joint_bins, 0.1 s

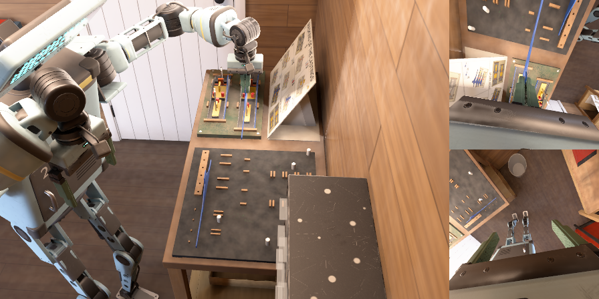R joints 138 33 -84 89 -58 114 -115, 396 -171 491, 0 0 -100, 0 -100 0, 110. L joints 117 83 -96 98 -86 98 -52, 392 521 237, 1 -2 -100, -93 -37 0, 2. Torso joints 499. Base. Camera 919 -540 1124, -36 61 -70, 88 47 -5

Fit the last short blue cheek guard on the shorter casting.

128 128 128 128 128 128 128 255 129 141 132 132 127 132 119 0 128 128 128 128
